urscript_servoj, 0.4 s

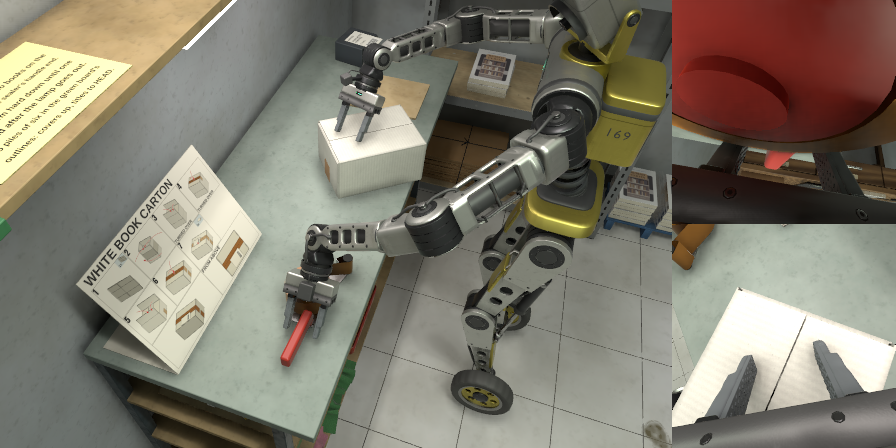R joints 71 19 -81 72 88 -56 -29, 544 28 150, 14 56 -82, 97 -25 0, 60. L joints 68 57 -106 68 50 -71 -56, 441 563 30, -2 64 -77, -100 -3 0, 60. Torso joints 477. Base. Camera 130 1109 1082, 26 -61 -75, -92 -39 0
servoj([1.2398, 0.3369, -1.4072, 1.2617, 1.5414, -0.9720, -0.5061]) # right
rq_move(115) # right
servoj([1.1867, 0.9911, -1.8455, 1.1856, 0.8745, -1.2400, -0.9790]) # left
rq_move(117) # left
set_torso([0.477])
set_base([0.000, 0.000, 0.0000])

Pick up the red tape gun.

servoj([1.2340, 0.3257, -1.4105, 1.2415, 1.5398, -0.9670, -0.5183]) # right
servoj([1.1688, 0.9768, -1.8420, 1.1569, 0.8801, -1.2166, -0.9799]) # left
rq_move(154) # left
set_base([0.000, 0.000, -0.0001])
